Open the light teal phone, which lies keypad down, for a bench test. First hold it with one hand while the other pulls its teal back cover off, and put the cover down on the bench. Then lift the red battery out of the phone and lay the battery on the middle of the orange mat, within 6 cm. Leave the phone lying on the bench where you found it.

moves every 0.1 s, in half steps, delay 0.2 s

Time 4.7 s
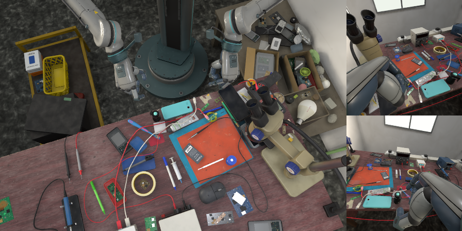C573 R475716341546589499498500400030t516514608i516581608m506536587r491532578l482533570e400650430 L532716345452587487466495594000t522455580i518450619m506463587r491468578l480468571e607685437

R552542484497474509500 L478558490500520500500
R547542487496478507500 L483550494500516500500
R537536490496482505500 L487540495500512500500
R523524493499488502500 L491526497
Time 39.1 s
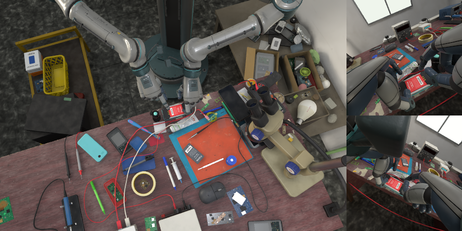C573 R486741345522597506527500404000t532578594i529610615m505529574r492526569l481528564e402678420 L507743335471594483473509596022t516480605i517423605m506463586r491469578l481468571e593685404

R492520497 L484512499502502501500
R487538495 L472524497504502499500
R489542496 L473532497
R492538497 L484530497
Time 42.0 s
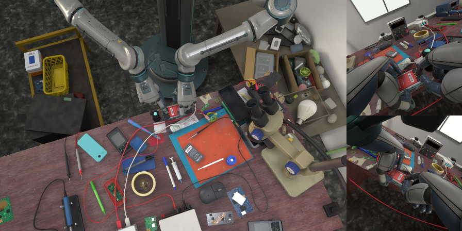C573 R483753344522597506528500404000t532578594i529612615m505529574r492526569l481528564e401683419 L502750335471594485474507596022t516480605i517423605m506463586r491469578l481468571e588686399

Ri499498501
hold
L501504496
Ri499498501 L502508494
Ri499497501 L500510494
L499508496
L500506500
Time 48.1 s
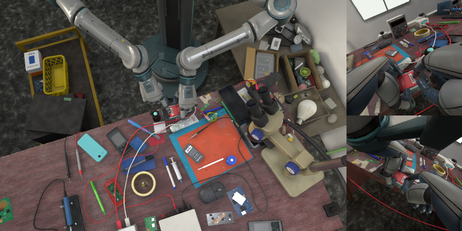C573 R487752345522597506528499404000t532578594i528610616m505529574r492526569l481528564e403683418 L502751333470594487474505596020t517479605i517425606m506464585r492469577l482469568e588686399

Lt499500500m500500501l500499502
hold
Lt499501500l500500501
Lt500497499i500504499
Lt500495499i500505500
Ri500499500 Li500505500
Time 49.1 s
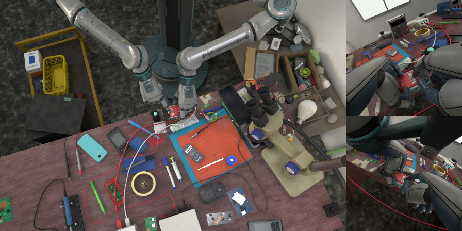C573 R487752345522597505528499404000t532578594i529611615m505529574r492526569l481528564e403683418 L503752333470594487474505596015t517476605i517428606m506464587r492469578l482468570e588686399

Lt500496499i501506498m500502496r500501496
Lm500502496r500501496l502501496
Ri500498501 Lm500502496r500501496l501501496
Lm500501496r500501496l501501496
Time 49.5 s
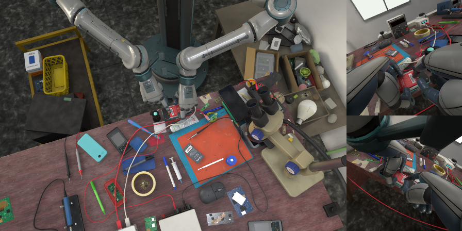C573 R487752345522597505528499404000t532578594i529610615m505529574r492526569l481528564e403683418 L503752333470594487474505596014t517477604i517428606m506466582r492470574l483469566e588686399

Lm500501496r500501496
Lm500501496r500501496l501500498
hold
R498498499 Lm500500497r500500496l500499499
R494492498
R491482497 L500500500
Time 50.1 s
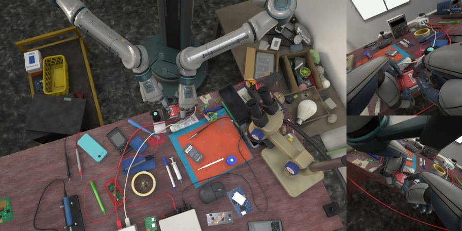C573 R487752345522597505528499404000t532578594i529610616m505529574r492526569l481528564e403683418 L503752333470594487474505596013t517477604i517428606m506468576r492472569l484470560e588686399

R486474497i500501500 L500496500m500499498r500500497l501500500
R480464504 L500490500i501505498
R474456514 L500484500t500497499i501504498m500499500r500499498l500500501
R463448527 L500478500m500500503r499499500l500500503
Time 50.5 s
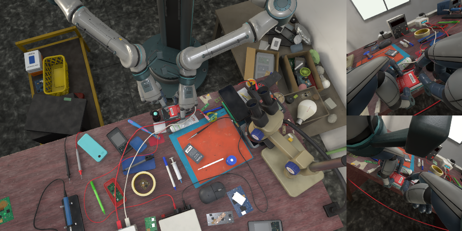C573 R484748345522597506528499404000t532578594i529610616m505529574r492526569l481528564e400680420 L503751333470594487474505596014t517477605i517429606m506467573r492471567l483469559e588686399

R455448538 L500472500m500500504r499499501l500499504
R446456545 L499464497i500504499r499500502
R441464549e444484553 L501460498
R449476544e451494549 L500466500
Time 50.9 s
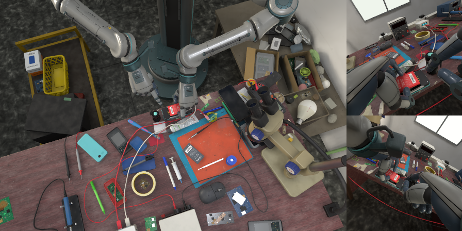C573 R477738350522597505528499404000t532578594i529610616m505529574r492526569l481528564e393674425 L503747333470594487474505596014t517477605i518428605m506467576r492470568l483469560e589685399

R462486531 L500474500
R480494516 L500486500m500499501l501500502
R494500506
L500500500
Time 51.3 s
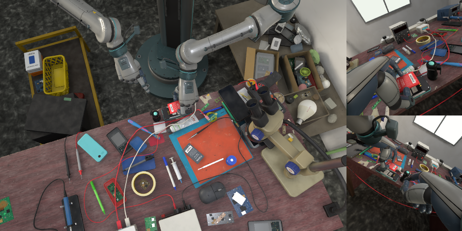C573 R466732359522597505527499404000t532578594i529610616m505529574r492526569l481528564e383672436 L503739333470594487474505596014t517477605i517428606m506467577r491471570l483469562e589683400

hold
L501500498
L513496486
L529490470
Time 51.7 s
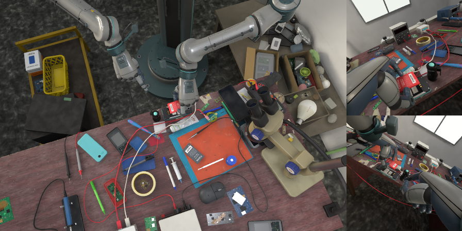C573 R466732360522597506528499404000t532578594i529610616m505529574r492526569l481528564e382672437 L503739333470594487474505596014t517477605i517428606m506466578r491471570l483469563e589683400

L547490450
L557494437
L564496431
L566498432
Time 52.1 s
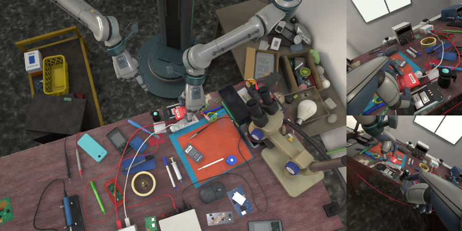C573 R466732360522597506528499404000t532578594i529610616m505529574r492526569l481528564e382672437 L510737325470594487474505596014t517477605i517428606m506466578r491471570l483469563e591683402

L565502434
L565506434
L563514433
L563524435500498500500r500500499
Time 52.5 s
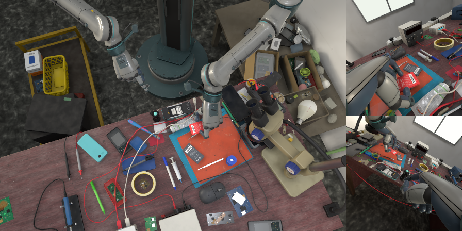C573 R466732360522597506528499404000t532578594i529610616m505529574r492526569l481528564e382672437 L524737310470594487474505596014t517477605i517429606m506466578r491471570l483469563e592683404

L549536451i501505498r500500498l501500500
Re500500500 L526546473t500496499m500501499r500500497e491518490
L513546487i501506498m500501497l501500499
L506534494i501505498r500500496l501500498
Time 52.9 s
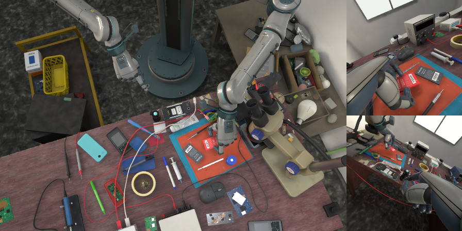C573 R466732360522597506528499404000t532578594i529610616m505529574r492526569l481528564e382672437 L536744297470595487474504596014t517477605i517429606m506466578r492471570l483469562e590683401

L503518497t499497499i500504499r500500497l501500500
Lm500500501r500500499
Lm500499502l501500503
Lt500497499r500500501
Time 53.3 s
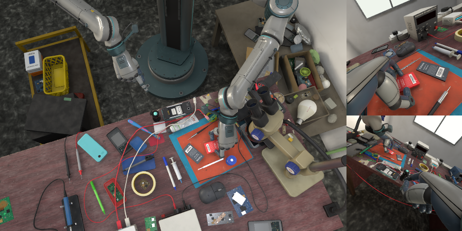C573 R466732360522597506528499404000t532578594i529610616m505529574r492526569l481528564e382672437 L537750296470595487473505596014t517477605i517429606m506467575r492471568l483469560e589686400

hold
L500504500
L500508500498502499500
L500510500
L500512500
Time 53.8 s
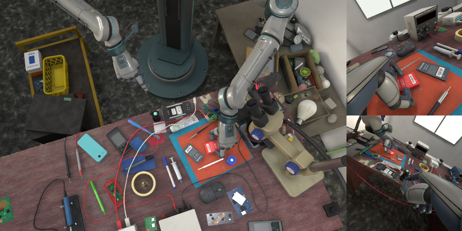C573 R466732360522597506528499404000t532578594i529610616m505529574r492526569l481528564e382672437 L537750296470595487473505596014t517477605i517429606m506466577r492471570l483470562e589686400

L500512500
L500512500
L500500500
Lm500500501l500499502
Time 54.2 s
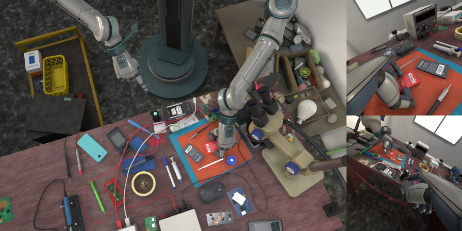C573 R466732360522597506528499404000t532578594i529610616m505529574r492526569l481528564e382672437 L537752296470594486474506596014t517477605i517429606m506466577r492471570l483470562e589687399

hold
hold
hold
hold
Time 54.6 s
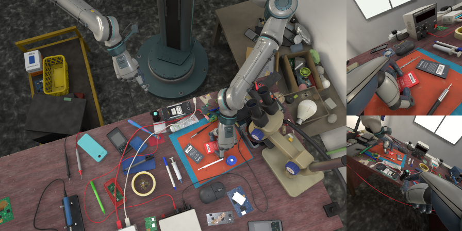C573 R466732360522597506528499404000t532578594i529610616m505529574r492526569l481528564e382672437 L537752296470594486474506596014t517477605i517429606m506466578r492471570l483469563e589687399

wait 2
Lt500498499i500503499r500500499
Lt500499500i500501500r500500499l501500500
Lt500501500i500499500r500500499l500500499
Lt500503501i500497500r499500500l500500501
Lt499505502i499494500r499500500l500500501
Lm500499504r500499503l500499502
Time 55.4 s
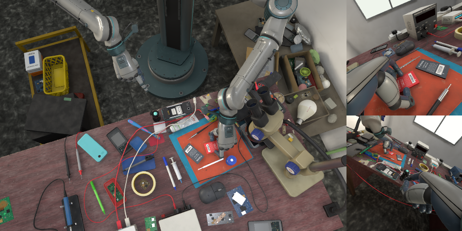C573 R466732360522597506528499404000t532578594i529610616m505529574r492526569l481528564e382672437 L537752296470594486474506596015t517477605i517428606m506466578r492470570l482469563e588687399

Lt500502500m500498506r500499503l500499502
Lm500498507r500499503l500499502
L500498500i500500499r500499505l500499505
L500488500m500499503
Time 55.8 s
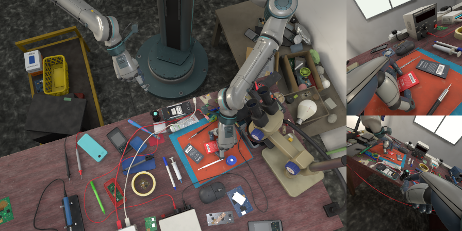C573 R466732360522597506528499404000t532578594i529610616m505529574r492526569l481528564e382672437 L537752296470594486474506596022t516481606i516423606m506465582r492470573l482468565e588687399

L499474502l500500504
L493450514l500500503
L481432531m500500501
L469438553
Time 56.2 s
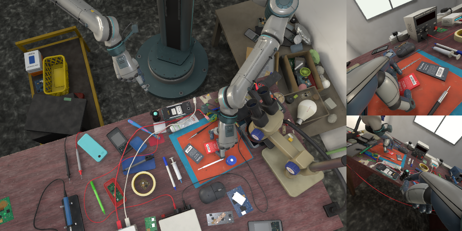C573 R466732360522597506528499404000t532578594i529610616m505529574r492526569l481528564e382672437 L537748297470594486474506596023t517481606i516423605m506464586r492469578l482468569e589686400

L462456567
L462468567502500501500
L467476559
L473482548
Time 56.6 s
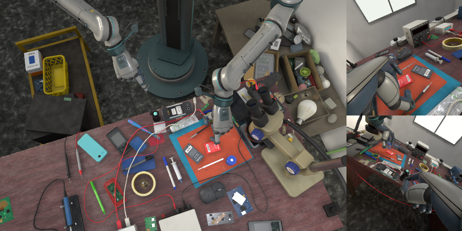C573 R466732360522597506528499404000t532578594i529610616m505529574r492526569l481528564e382672437 L530736309470594486474506596023t517481606i516423605m506464587r492469578l482468571e594683406

L479486537
L487492521
hold
hold
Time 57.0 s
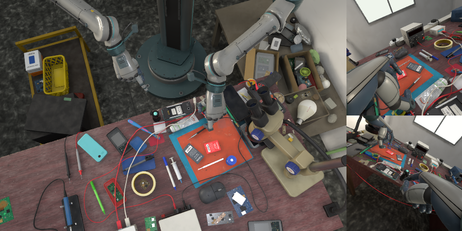C573 R466732360522597506528499404000t532578594i529610616m505529574r492526569l481528564e382672437 L525732318470594486474506596023t517481606i516423605m506464587r492469578l482468571e596683409

hold
hold
hold
hold
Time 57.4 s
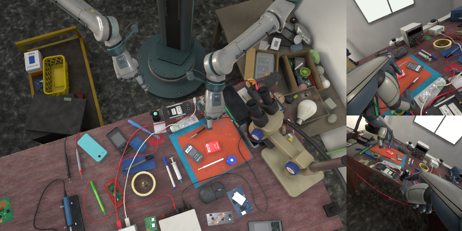C573 R466732360522597506528499404000t532578594i529610616m505529574r492526569l481528564e382672437 L525732318470594487474505596023t517481606i516423605m506464587r492469578l482468571e596683410

hold
hold
hold
hold
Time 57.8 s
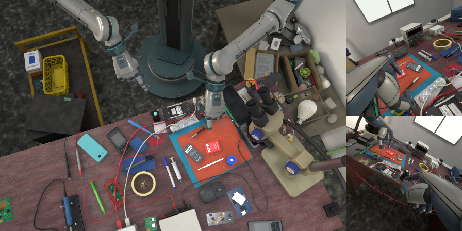C573 R466732360522597506528499404000t532578594i529610616m505529574r492526569l481528564e382672437 L525732318470594487474505596023t517481606i516423605m506464587r492469578l482468571e596683409

hold
hold
hold
hold
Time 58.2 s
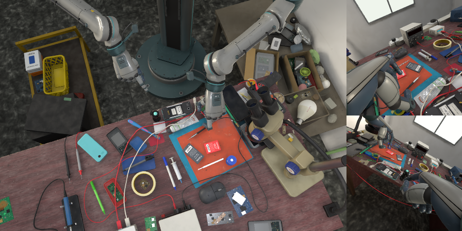C573 R466732360522597506528499404000t532578594i529610616m505529574r492526569l481528564e382672437 L525732318470594487474505596023t517481606i516423605m506464587r492469578l482468571e596683409

done
